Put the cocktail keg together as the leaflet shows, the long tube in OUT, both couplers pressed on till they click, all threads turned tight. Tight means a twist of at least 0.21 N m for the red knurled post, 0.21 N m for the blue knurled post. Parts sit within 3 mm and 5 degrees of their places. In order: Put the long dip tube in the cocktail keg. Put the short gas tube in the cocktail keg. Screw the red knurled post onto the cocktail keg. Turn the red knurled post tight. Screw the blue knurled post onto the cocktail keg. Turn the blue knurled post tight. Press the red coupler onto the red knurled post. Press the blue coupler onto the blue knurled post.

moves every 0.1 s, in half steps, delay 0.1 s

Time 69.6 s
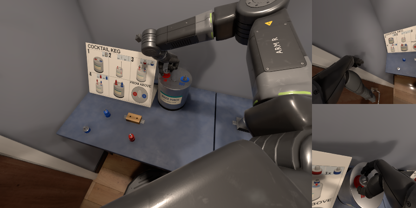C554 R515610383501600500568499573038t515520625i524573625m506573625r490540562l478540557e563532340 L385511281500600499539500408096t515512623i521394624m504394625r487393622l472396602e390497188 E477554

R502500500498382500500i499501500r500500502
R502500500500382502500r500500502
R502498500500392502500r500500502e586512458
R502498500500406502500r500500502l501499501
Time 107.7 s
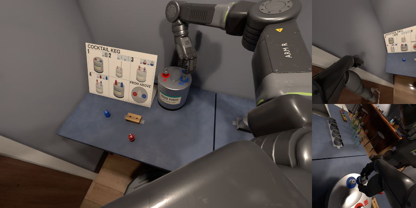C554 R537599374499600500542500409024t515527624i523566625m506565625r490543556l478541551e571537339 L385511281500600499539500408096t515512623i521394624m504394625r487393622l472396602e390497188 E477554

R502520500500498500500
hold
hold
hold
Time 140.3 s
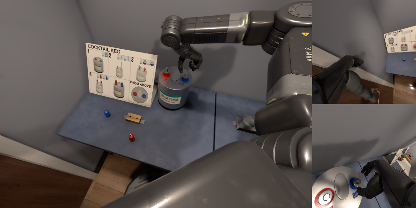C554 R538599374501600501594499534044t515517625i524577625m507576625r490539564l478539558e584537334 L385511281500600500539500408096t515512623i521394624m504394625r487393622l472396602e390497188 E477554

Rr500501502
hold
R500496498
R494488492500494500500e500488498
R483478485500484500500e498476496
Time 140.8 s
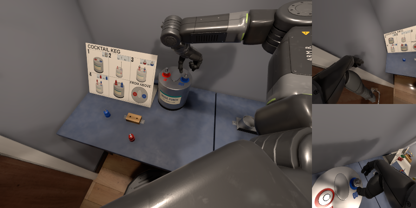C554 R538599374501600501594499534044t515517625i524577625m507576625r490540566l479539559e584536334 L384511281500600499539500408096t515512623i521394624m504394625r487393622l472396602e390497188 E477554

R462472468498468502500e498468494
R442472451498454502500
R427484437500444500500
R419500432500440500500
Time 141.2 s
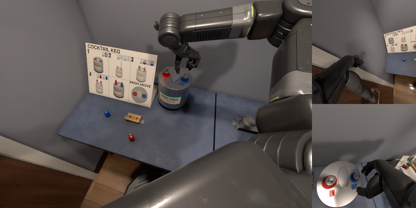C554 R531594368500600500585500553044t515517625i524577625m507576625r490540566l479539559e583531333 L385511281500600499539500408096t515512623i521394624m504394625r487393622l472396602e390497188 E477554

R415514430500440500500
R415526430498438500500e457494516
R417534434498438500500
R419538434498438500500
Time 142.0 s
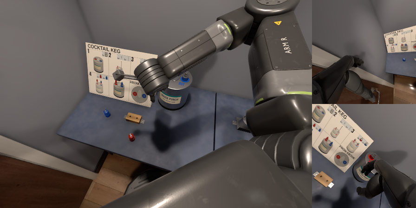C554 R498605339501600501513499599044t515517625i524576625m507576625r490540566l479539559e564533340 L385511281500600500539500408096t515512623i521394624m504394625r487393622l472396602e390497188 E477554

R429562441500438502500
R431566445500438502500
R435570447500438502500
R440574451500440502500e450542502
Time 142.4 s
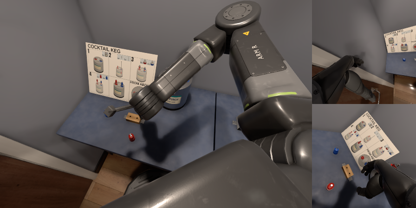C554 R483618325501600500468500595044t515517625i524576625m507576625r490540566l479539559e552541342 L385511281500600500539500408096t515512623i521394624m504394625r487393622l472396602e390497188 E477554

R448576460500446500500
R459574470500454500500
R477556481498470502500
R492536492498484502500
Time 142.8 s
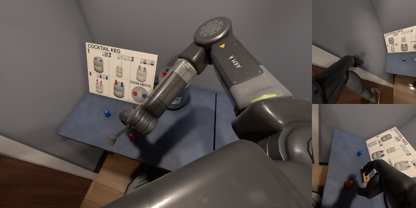C554 R471634316501600500434500575044t515517625i524576625m507576625r490540566l479539559e543550342 L385511281500600500539500408096t515512623i521394624m504394625r487393622l472396602e391497188 E477554

R500516500500494502500
hold
R502500502
hold
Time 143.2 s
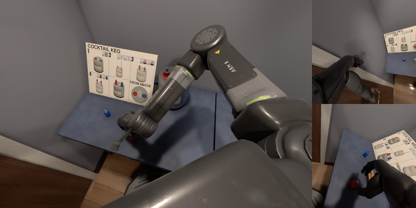C554 R470639314500600500428500569044t515517625i524576625m507576625r490540566l479539559e542554342 L385511281500600500539500408096t515512623i521394624m504394625r487393622l472396602e390497188 E477554

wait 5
R502500502
hold
hold
hold
R504504500t500505500i500495500m500496500
R504512500t501509499i499497500m500496499r500500499e492502498
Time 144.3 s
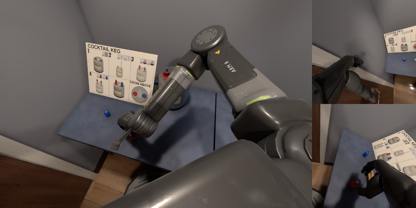C554 R470639315500600500428500570044t515517625i524576625m507576625r490540566l479539559e543554342 L385511281500600500539500408096t515512623i521394624m504394625r487393622l472396602e390497188 E477554

R504526498t500502500i500499500m500498500r499500500e492514498
R502534498t500504499i500499500m500498500
R504544498t500511497i499493499m499494498r500500498l500500499
R502544500t500501500i500499500m500499500r500500501l500500501
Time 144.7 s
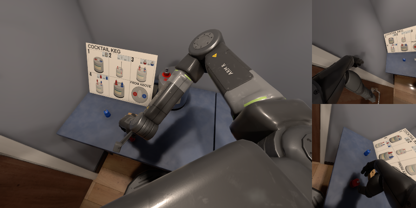C554 R470644314500600500428500570036t515523624i524574625m507573625r490540566l479539559e542557342 L385511281500600500539500408096t515512623i521394624m504394625r487393622l472396602e390497188 E477554

R502540500t500496501i500500501r500500501l500500501e506542494
R502532500e512544491
R502522502e512532493
R502512500
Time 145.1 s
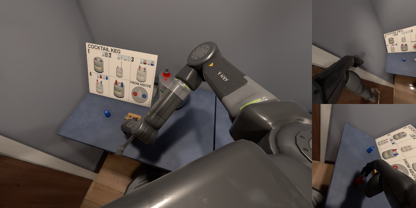C554 R470653314500600500428500570033t515523624i524572626m507571625r490540566l479539560e543566340 L385511281500600500539500408096t515512623i521394624m504394625r487393622l472396602e390497188 E477554

Rt500499500
R502500500
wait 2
Rt500505500i500493499m500495500
hold
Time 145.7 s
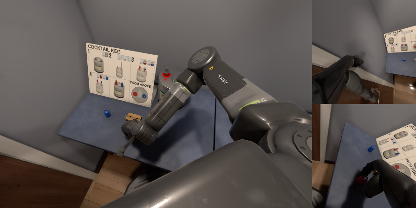C554 R470655314500600500428500570035t515522624i524571626m507571625r490540566l479539560e543568340 L385511281500600500539500408096t515512623i521394624m504394625r487393622l472396602e390497188 E477554

Rt500505500i500494500m500495500
Rt500504500i500496500m500495500
Rt500504500i500496500m500495500
Rt500499500i500499500m500495500
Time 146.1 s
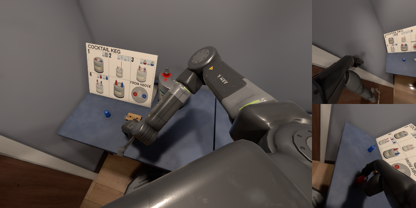C554 R470655314500600500428500570023t515527625i524564626m507565625r490540566l479539560e543568340 L385511281500600500539500408096t515512623i521394624m504394625r487393622l472396602e390497188 E477554

Rt500501500i500499500m500499500
Rt501510497i499495498m500497498r500500499l500500499
Rt501519495i499492497m499494497r500500497l501500497
Rt501517495
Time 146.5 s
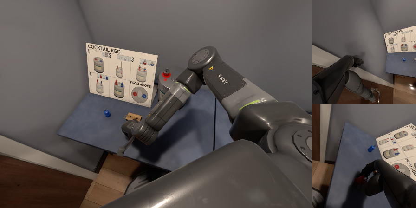C554 R470655314500600500428500570021t515527625i524563625m507563625r490540566l478539560e543568340 L385511281500600500539500408096t515512623i521394624m504394625r487393622l472396602e390497188 E477554

R502494502r500500497l501501497
R504484504r500500497l501501497
R509466514500496500500t502514496i498492498
R515446527500490500500r500500497l500500498
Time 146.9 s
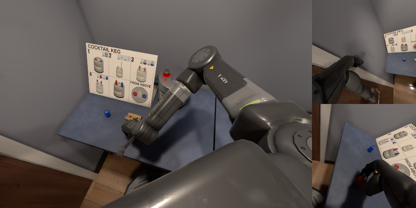C554 R471654315500600500428500570018t515530624i524563625m506563625r490540562l479540556e544567340 L385511281500600500539500408096t515512623i521394624m504394625r487393622l472396602e390497188 E477554

R524430541500486500500e551422512
R532422553500482500500t501514496r500501497l500500498e560408505
R537420560500480500500e578414496
R539418564500480500500e589424486
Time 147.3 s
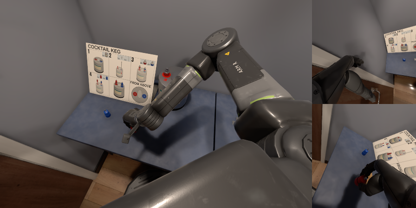C554 R475641323500600500422500563019t515529624i523563625m506562625r490540559l479540553e553553342 L385511281500600500539500408096t515512623i521394624m504394625r487393622l472396602e390497188 E477554

R539420564500480500500r500501498l500501499e587438478
R541422564498480500500e583440472
R543422566498480500500e579446468
R543424568500478500500t501515495i499491497m500493497r500501499l500501499e571464467
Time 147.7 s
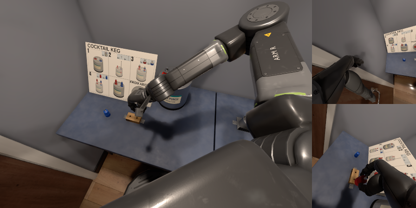C554 R482624336500600500414500551019t515529624i523563625m506562625r490541557l478541552e572538339 L385510281500600499539500408096t515512623i521394624m504394625r487393622l472396602e390497188 E477554

R545430568500478500500t501516495i499490497e565482467
R547428570500478500500t501517495m500492497r499502499e555482467
R549428570500480500500t502518495i498490497
R551432568500480500500
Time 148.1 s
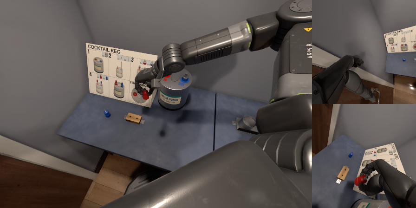C554 R491609351500600500407500537018t515530624i524563625m506562625r490542556l478542551e586533332 L384511281500600500539500408096t515512623i521394624m504394625r487393622l472396602e390497188 E477554

R551436568500478500500t502520493i498489496m500491496
R555440572500476498500t502517495i499490497m500492497
R557450571500478498500t502518495
R561460573500478500500t502520493i498489496m500491496
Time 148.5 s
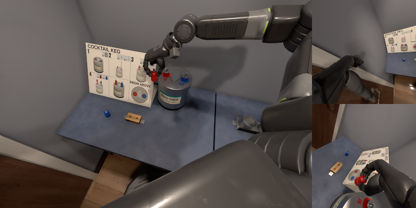C554 R501595366500600500403500523018t515530624i524563625m506562625r490543556l478542551e593533328 L385511281500600500539500408096t515512623i521394624m504394625r487393622l472396602e390497188 E477554

R561478569500480500500e498514504
R555502560500482500500e490510508
R540516542500488500500e492516508
R521522521500492498500e494516506
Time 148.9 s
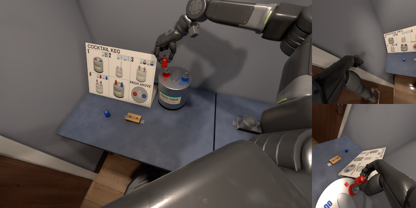C554 R512591381500600500400500509018t515530624i524563625m507562625r490543556l478542551e593536329 L384511281500600500539500408096t515512623i521394624m504394625r487393622l472396602e390497188 E477554

R508516508t502517495i498491497m499492497e496510504
R502508502t502514496i499492498m499494498e496500502
hold
hold
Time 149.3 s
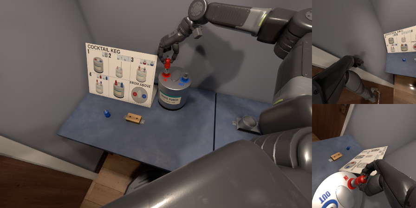C554 R515595384500600500400500505018t515530624i524563625m506562625r490543556l478542551e592538330 L384511281500600500539500408096t515512623i521394624m504394625r487393622l472396602e390497188 E477554

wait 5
R500498498
hold
hold
hold
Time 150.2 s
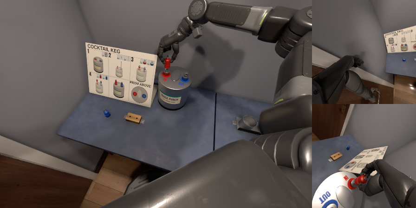C554 R515594384500600500400500506018t515530624i524563625m506563625r490543556l478542551e592538330 L385511281500600499539500408096t515512623i521394624m504394625r487393622l472396602e390497188 E477554

R498502500t502519494i498489496m500491496
R498506500500500502500t502520494i497488496m500490496
R498514500t502521493i497487496
R500520498
R500522498
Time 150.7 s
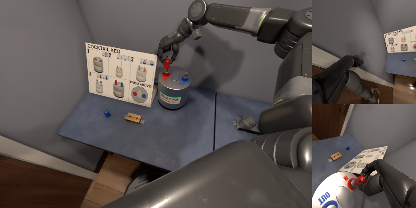C554 R515596384500600500400500506018t515529624i523563625m506562625r490543556l478542551e592538330 L385511281500600499539500408096t515512623i521394624m504394625r487393622l472396602e390497188 E477554

R500522500502500500500
R500522500
R500522500
R500520500
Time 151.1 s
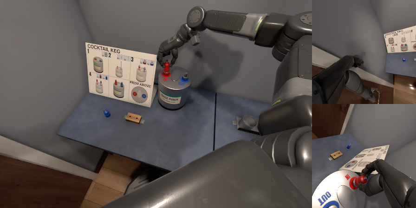C554 R515601384500600500400500506018t515529624i523562625m506562625r490543556l478542551e591541330 L384511281500600499539500408096t515512623i521394624m504394625r487393622l472396602e390497188 E477554

R500524498t503525491i498487495m500490495
R500526500t503528490i498486495m500489495
Rt504532488i498485495m500488495
R500524500m499488495
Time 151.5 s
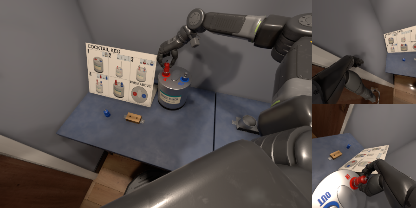C554 R514601385499600502400499506018t514528624i523561625m506561624r490543556l478542551e591541331 L384511281500600500539500408096t515512623i521394624m504394625r487393622l472396602e390497189 E477554

R500522500
R500516500
R500510500
R500502500
R500492500
R498488500
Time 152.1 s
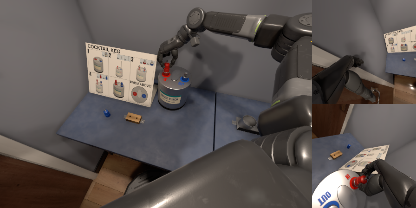C554 R515601384500600501400500506017t515529624i524562625m505561624r490543556l478542551e591541331 L384511281500600500539500408096t515512623i521394624m504394625r487393622l472396602e390497189 E477554

R498486500t503527490i498486495
Rt503529488i498485494
Rt503531488i497484494m500487494
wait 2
R498490498t501516495i499492497m500493497
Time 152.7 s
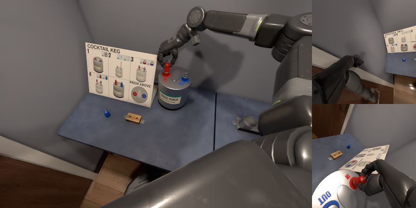C554 R515600384500600500400500506017t515529624i524562626m506561625r490543556l478542551e592541330 L385511281500600499539500408096t515512623i521394624m504394625r487393622l472396602e390497188 E477554

R498492498500498500500t500500499i501500500m500499500
R498494496t500499500i500501500m500501500
R500496496500500500500t500499500i500501500m500502500
R502498496t500499500i500502500m500503500
R502496498t500499500i500503500m500503500
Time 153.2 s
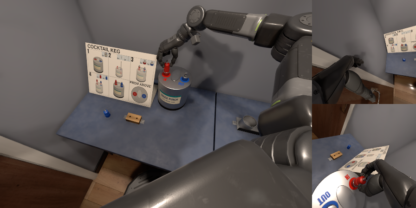C554 R515600384499600501400499505022t515526625i524563626m506562625r490543556l478542551e592541330 L385511281500600499539500408096t515512623i521394624m504394625r487393622l472396602e390497188 E477554

R500486498t500494500i500508500m500508500r500498504l501498502e498488500
R500472498t500491500i500512500m500512500r500499504l500499503e500482498
R498450498r500498507l501498506e502480496
R494434496r500500504l500500504e498472496
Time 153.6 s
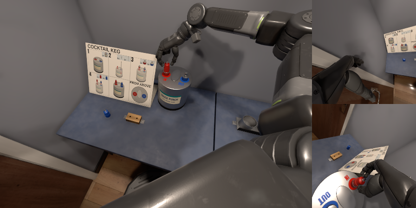C554 R515597384499600500400499505035t514521625i524571626m506571625r490542559l478540553e592539330 L385511281500600499539500408096t515512623i521394624m504394625r487393622l472396602e390497188 E477554

R475432487500502500500t501499500i499501500r500500503l500500502e492472500
R453442478r500500502l500500502e484474505
R427464469r500500502e471476513
R408490466500502498500r500500502e457478520
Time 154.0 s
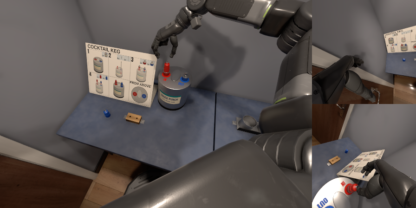C554 R510584381499600501400499506044t515517625i524576626m506576625r490541563l478540557e590534330 L385511281500600499539500408096t515512623i521394624m504394625r487393622l472396602e390497188 E477554

R400514465l501500501e451484522
R402528464500502500500r500499501e447492524
R404538466500502502500e443496525
R404544466500504502500r500499501l500499501e435498525
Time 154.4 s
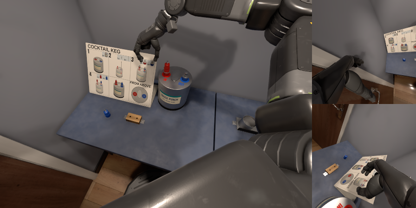C554 R491586374501600500400500507044t515517625i523576626m506576625r490541565l479540559e580530334 L385511281500600499539500408096t515512623i521394624m504394625r487393622l472396602e390497188 E477554

R408548468e431500523
R410552468e429506521
R413556470500502502500e423508520
R415558470500504502500
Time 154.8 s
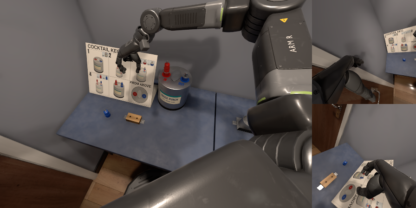C554 R471596366500600500400500509044t515517625i523576626m506576625r490540566l478539560e565530339 L385511281500600499539500408096t515512623i521394624m504394625r487393622l472396602e390497188 E477554

R417562470
R419564472
R423568472500502500500
R425570471502504500500e408526500
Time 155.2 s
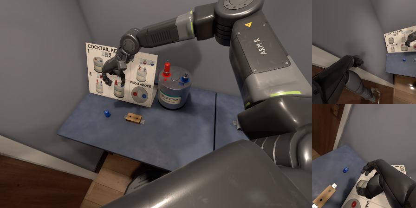C554 R453609359500600500401500511044t515517625i523576626m506576625r490540566l478539560e549534341 L385511281500600499539500408096t515512623i521394624m504394625r487393622l472396602e390497188 E477554

R429574473e416528494
R433576473502502502500e426554493 Le500500500
R443576477500502502500e442578495
R455570482e455568490
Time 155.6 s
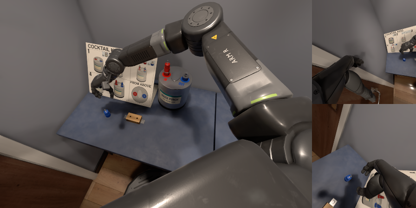C554 R438625353500600500401500512044t515517625i523576626m506576625r490540566l478539560e531542340 L385511281500600499539500408096t515512623i521394624m504394625r487393622l472396602e391497188 E477554

R475554489e466550492
R488528497502502502500
R498518498
hold
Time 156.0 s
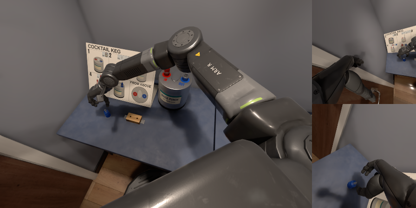C554 R431637350500600500401500513044t515517625i523576626m506576625r490540566l478539560e524553338 L385511281500600499539500408096t515512623i521394624m504394625r487393622l472396602e391497188 E477554

hold
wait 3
R504498500
R506498500
hold
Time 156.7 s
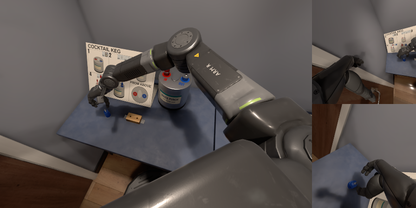C554 R431637350500600500401500514044t515517625i523576626m506576625r490540566l478539560e524554338 L385511281500600499539500408096t515512623i521394624m504394625r487393622l472396602e391497188 E477554

hold
hold
R502504500t500501500i500499500m500499500
R502512500t500509498i500495499m500496499r500500499l501501499
R504526498t500503500i500497500m500498500r501500500l501500500
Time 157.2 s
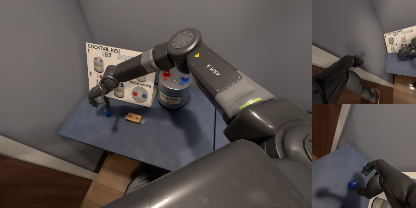C554 R431638350500600500401500514043t515518625i523576626m506576625r490540566l478539560e524554338 L385511281500600499539500408096t515512623i521394624m504394625r487393622l472396602e391497188 E477554

R504538500500500498500t500505500i500497500m500498500r500501500
R504548498t501514497i500493498m500493498r500501498l500500498
R502548498t500502500i500498500m500499500r499500500l500501500
R504546500t499496501i500501501m501500501r500500501l500500501
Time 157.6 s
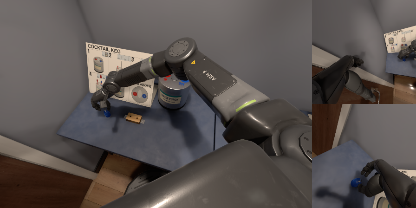C554 R432647350501600500401501514025t516529623i523569624m506570624r490541565l479539558e523560337 L385511281500600499539500408096t515512623i521394624m504394625r487393622l472396602e391497188 E477554

R502538500l500500501
R502524500
R502512500
hold
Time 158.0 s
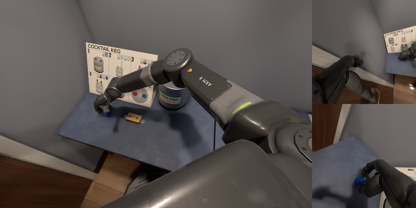C554 R432654350501600500401501514034t515522625i523572626m507572625r490541566l479539559e522567335 L385511281500600499539500408096t515512623i521394624m504394625r487393622l472396602e391497188 E477554

hold
hold
Rt500507500i500493500m500495500
hold
Rt500507500i500493500m500494500
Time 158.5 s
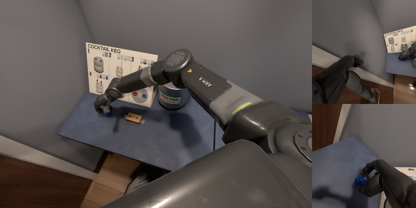C554 R432655350501600500401501514028t515525625i523568626m507569626r490541566l479539559e522567335 L385511281500600499539500408096t515512623i521394624m504394625r487393622l472396602e391497188 E477554

Rt500506500i500493500m500494500
Rt500500499i500498500m500494500
Ri500498499m500497500
Rt501511497i499493498m499497498r500500499
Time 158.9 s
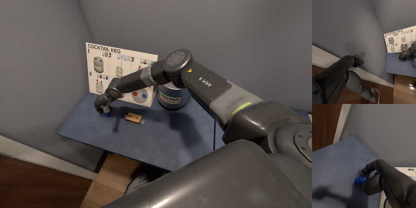C554 R432654350501600500401501514021t514527625i524564626m507563626r490541566l479539559e522567335 L385511281500600499539500408096t515512623i521394624m504394625r487393622l472396602e391497188 E477554

Rt502521495i499490497m499495497r500500497l500500497
Rt503523494i499489497m499493497l501500497
Ri498488496m500492496r500500497
R504494500r500500497l501501498
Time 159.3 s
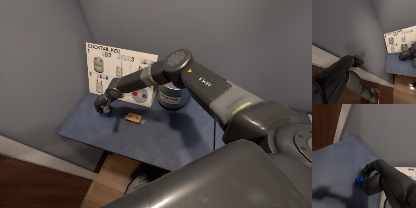C554 R432654350501600500401501514018t514530624i525563626m506563625r490541564l479539557e522567335 L385511281500600499539500408096t515512623i521394624m504394625r487393622l472396602e391497188 E477554

R506484500t503520493i497487496m500491496l501500498
R514464501500502502500t503521493r500500497l500500498
R530442505r500500497l500500498e539460520
R548426510500504502500t503522493l500500498
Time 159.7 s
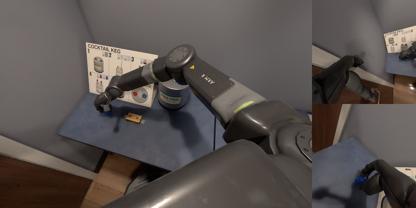C554 R434650351500600500401500514018t514530624i524563626m506563625r490540560l479540554e524564336 L385511281500600499539500408096t515512623i521394624m504394625r487393622l472396602e391497188 E477554

R565420511500506500500t503522492i498486495r500501497l500501498
R575420511500506500500l500501498
R581422510500506500500
R582426508498506500500t504522492r499501499l500501499e582440502
